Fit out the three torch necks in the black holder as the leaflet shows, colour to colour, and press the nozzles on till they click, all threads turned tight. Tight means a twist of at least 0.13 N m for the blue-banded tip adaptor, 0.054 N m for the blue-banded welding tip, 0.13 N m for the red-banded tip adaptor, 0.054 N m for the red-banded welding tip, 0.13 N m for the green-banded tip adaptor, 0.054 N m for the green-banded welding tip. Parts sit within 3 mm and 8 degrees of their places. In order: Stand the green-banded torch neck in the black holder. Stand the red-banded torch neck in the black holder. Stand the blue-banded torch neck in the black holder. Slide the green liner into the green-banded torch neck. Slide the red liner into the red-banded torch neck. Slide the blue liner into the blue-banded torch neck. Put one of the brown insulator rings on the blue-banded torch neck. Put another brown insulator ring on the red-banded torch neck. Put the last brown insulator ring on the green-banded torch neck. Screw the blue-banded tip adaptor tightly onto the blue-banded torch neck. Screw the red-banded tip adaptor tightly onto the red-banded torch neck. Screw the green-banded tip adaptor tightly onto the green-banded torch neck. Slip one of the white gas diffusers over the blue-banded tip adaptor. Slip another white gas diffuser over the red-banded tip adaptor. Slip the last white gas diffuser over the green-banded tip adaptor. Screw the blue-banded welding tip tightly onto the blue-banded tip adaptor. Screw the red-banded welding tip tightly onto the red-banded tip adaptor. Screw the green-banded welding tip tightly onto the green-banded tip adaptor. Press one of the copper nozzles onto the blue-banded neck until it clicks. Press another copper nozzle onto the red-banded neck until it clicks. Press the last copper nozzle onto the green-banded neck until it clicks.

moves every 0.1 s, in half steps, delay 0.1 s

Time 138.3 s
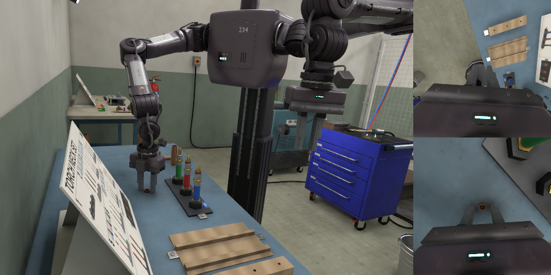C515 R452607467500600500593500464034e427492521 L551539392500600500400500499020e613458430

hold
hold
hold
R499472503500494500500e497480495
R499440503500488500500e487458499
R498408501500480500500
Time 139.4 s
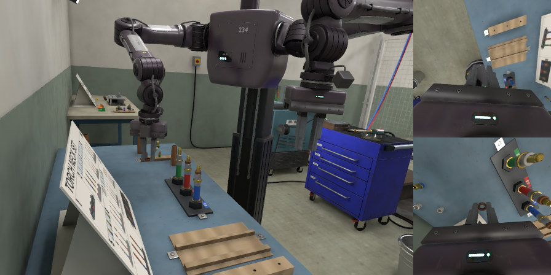C515 R453576467500600499600500491019e421473525 L551539392500600500400500499020e613458430

R576442561500468500500e501468502
R585464567500468500500
R575488559502474499500
R558508546502480499500
R533520526500484500500
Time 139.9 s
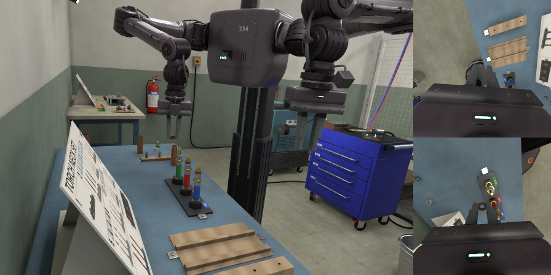C515 R473562482500600500598500519019e421465525 L551539392500600500400500499020e613458430

R512524511500490500500
R502514503
R500504504
hold
hold
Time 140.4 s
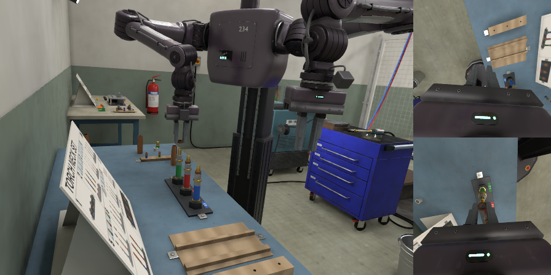C515 R477566485500600500596500527019e422468523 L550539392500600500400500499020e612457430

hold
hold
R499514503
R499530506499500498500
R500536504e502516496
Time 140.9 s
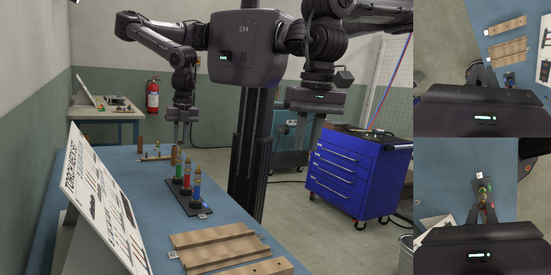C515 R477569485500600500596500527019e422469523 L551539392500600500400500499020e613457430

R499532503
R499530503
R499526503
R499516503
hold
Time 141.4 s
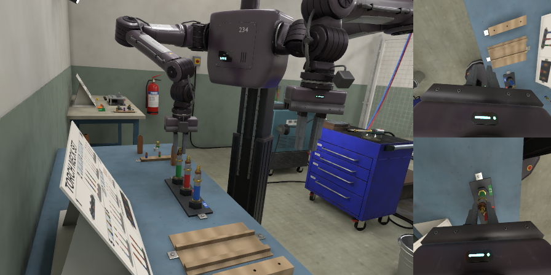C515 R477577485500600500596500527019e422474522 L551539392500600500400500499020e613458430

hold
hold
R499498503500500500511
hold
hold
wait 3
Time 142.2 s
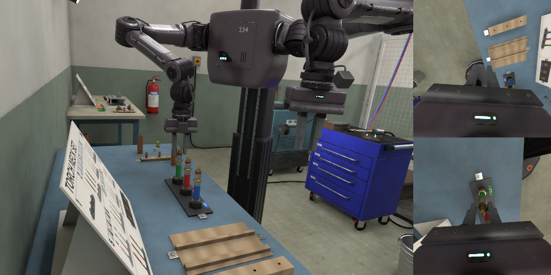C515 R477577485500600500596500527030e422474522 L551539392500600500400500499020e613458430

hold
hold
R501474502
R499448503500496500508
R485438502500484500500
R467442504500470500500
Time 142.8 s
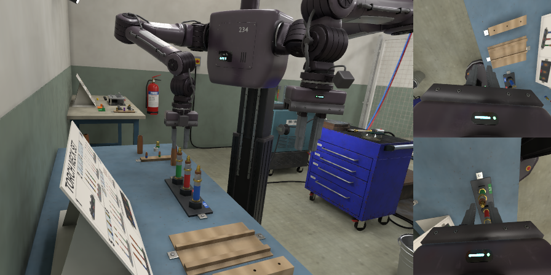C515 R477570485500600500595500530030e422471523 L551539392500600500400500499020e613458430

R433468502500456500500e478460544
R401496501500444500500
R382520501500436500500
R375534501500432500500
R374542499500428500500
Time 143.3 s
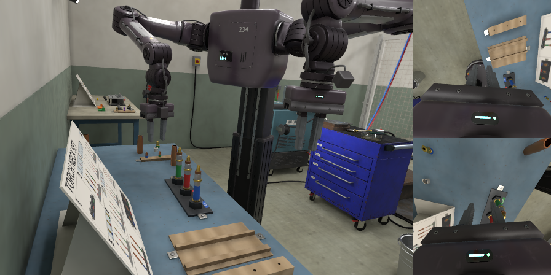C515 R453567485501600500570500572038e415463537 L550539392500600500400500499020e612458430

R377544500498428501500e490516530
R378544502499428503500e492518521
R375544501499428503500e496526509
R381546499500430500500e499534498
R390550501500434500500e502540492 Le493494497
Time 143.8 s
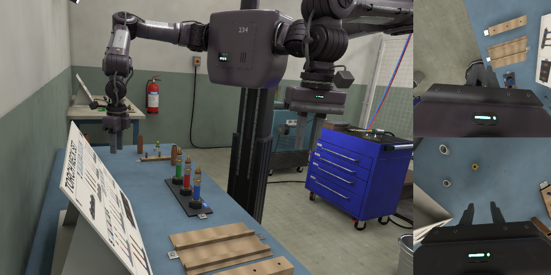C515 R418580485500600501509499600038e413467545 L551539392500600500400500499020e613458430

R413550501498444501500e504538481
R437548502498454501500e507538481
R467538500498468501500e507534481
R489528502498480501500
R500512500498490501500
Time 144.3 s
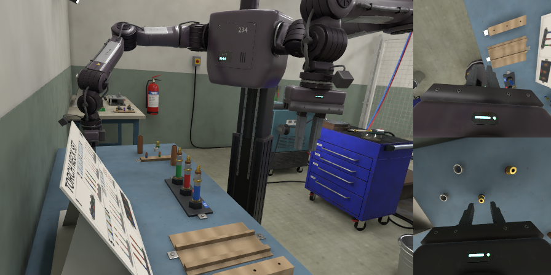C515 R400593485501600500466500594038e414477542 L550539392500600500400500499020e613458430

hold
hold
hold
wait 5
R503518501
R503538501
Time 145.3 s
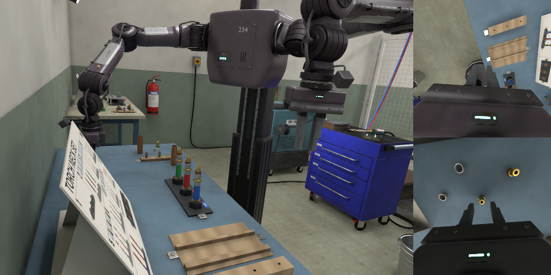C515 R400594484500600500464500593038e414477542 L550539392500600500400500499020e613457430

R503546501
R501544502
R501536502
R502526503498500501462
R501512502
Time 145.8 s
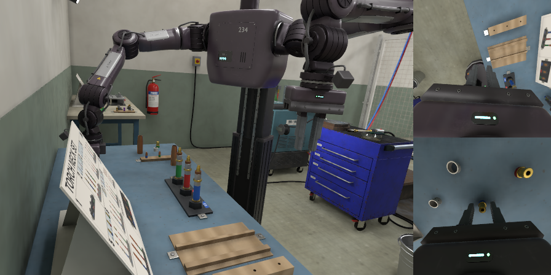C515 R400605484500600500464500593038e416485538 L550539392500600500400500499020e613457430

hold
R499498503
hold
hold
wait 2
R511478498500486500500
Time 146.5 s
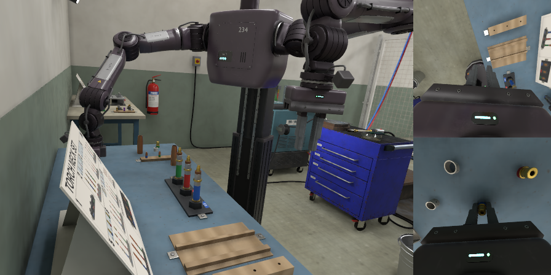C515 R400607484500600500464500593018e417486538 L551539392500600500400500499020e613457430

R525458491500468500500
R555446479500440500500e496468490
R586442467500414500500
R603442461501400502500e508466469
R610446456503394501500e517472456
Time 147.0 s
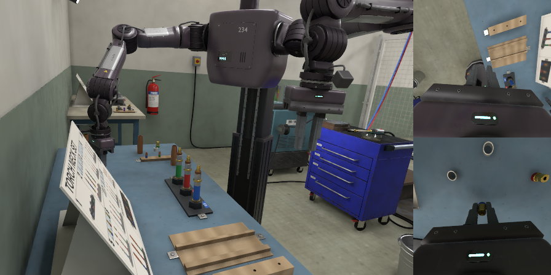C515 R412596479500600499427500569018e415478537 L550539392500600500400500499020e613458430

R611450455502394499500e524468445
R611450455499394498500e532460439
R611450455500394500500 Le495504496
R611450455500394500500
R613450457502394499500
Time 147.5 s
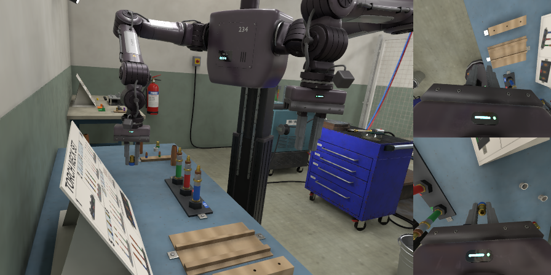C515 R442582466499600499404499473018e422467522 L550539392500600500400500499020e613458430

R611448455502394499500
R610450456500394500500
R610450456499394498500
R606454459499398498500e589456446
R601462462500404500500e592464451
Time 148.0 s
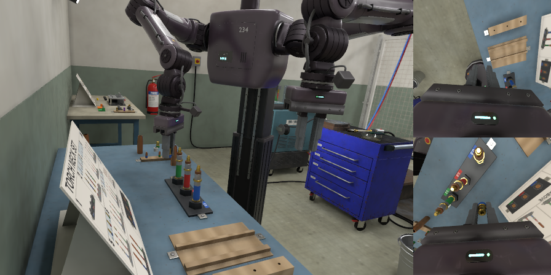C515 R473568452500600500473500404018e440455505 L551539392500600500400500499020e613458430

R586478467500418500500e581484460
R568494473499436498500e555512470
R539510487499456498500e530522481
R514518496499472498500e520518487
R503512501500486500500e512512493
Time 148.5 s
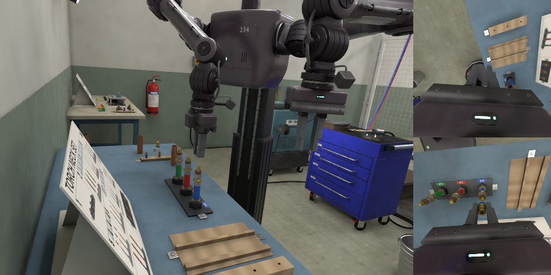C515 R494565444500600500542500409018e458452495 L551539392500600500400500499020e612458430

hold
hold
hold
hold
hold
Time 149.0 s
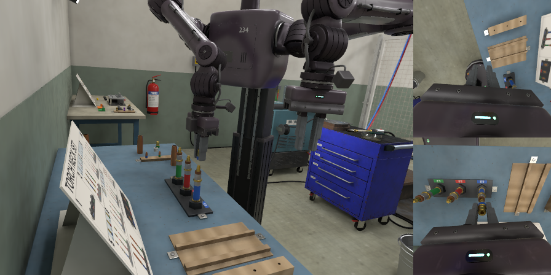C515 R495566443500600500548500412018e459453495 L551539392500600500400500499020e613458430

hold
hold
hold
R498498504
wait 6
R500512504499500498500
R502526506501500497500
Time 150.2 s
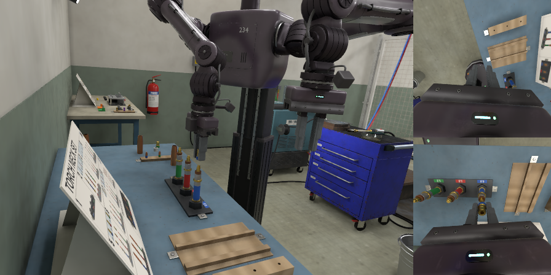C515 R495566443500600500548500412018e459454494 L551539392500600500400500499020e613458430

R499528506
R499524503
R499522503
R499518503e500526496
R500512504
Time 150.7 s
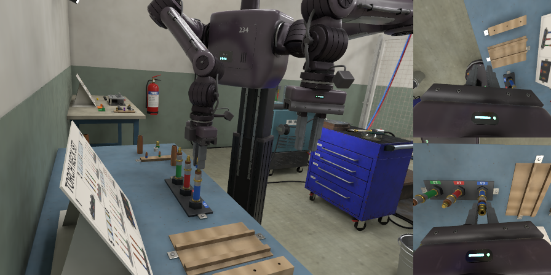C515 R494573444501600501547500412018e459458493 L551539392500600500400500499020e613458430

hold
hold
hold
R502504503500546500500e487530501
R500504504500594500500e473552505
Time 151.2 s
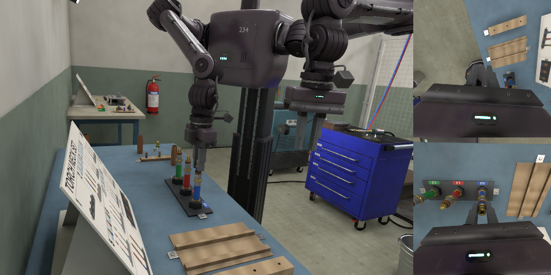C515 R494574444501600500547500412018e458460493 L551539392500600500400500499020e612458430

R499504506500610500500
R499504506500610500500
R500504504500610500500
R500504504500610500500
R500504504500612500500e497532502
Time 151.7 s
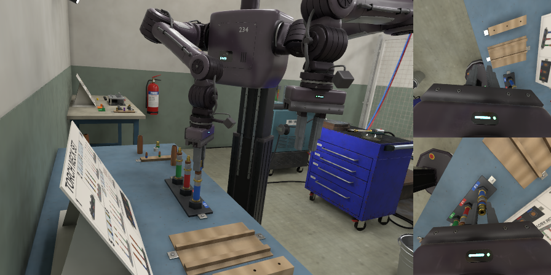C515 R495575444501600499454500411018e452471495 L550539392500600500400500499020e613458430

R500504504500612500500
R500504504500610500500
R499504503499610498500
R499504503499612498500e503528501
R499504503500612500500e508512497
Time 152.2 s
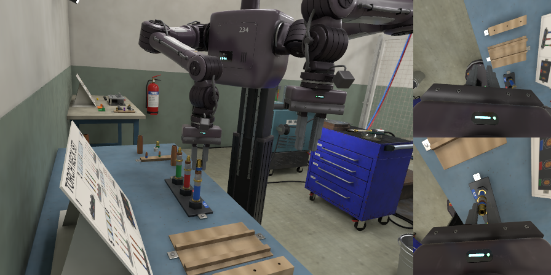C515 R495575444500600499400500496018e450479497 L551539392500600500400500499020e613458430

R500504504500610500500e510504494
R500504504500612500500e510498494
R499504503500612500500e512496493
R499504503500610500500e510506496
R499504503500610500500e508506497
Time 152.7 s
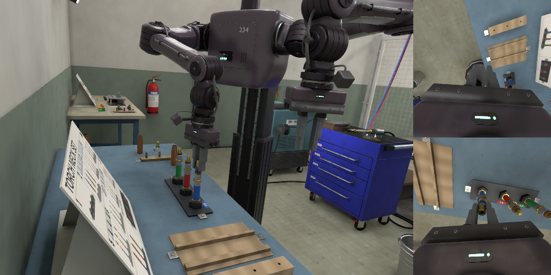C515 R495575444499600499448500585018e451480497 L551539392500600500400500499020e612458430

R499504503500612500500e506500498
R499504503500612500500e506504498
R499504506500610500500e507500496
R499504506500610500500e503508501
R499504506500612500500e503508501
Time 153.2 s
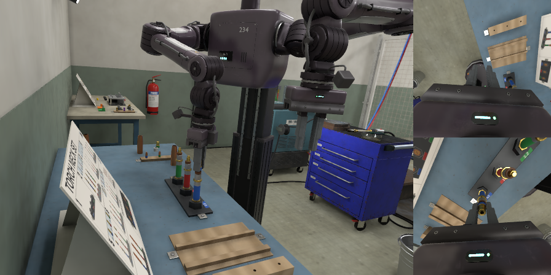C515 R495575444499600501548500588018e451480496 L551539392500600500400500499020e612458430

R499504506500612500500e507498496
R500504504500610500500e503504501
R500506504500610500500e503506501
R500506504499604498500e502508499
R500506504499564498500
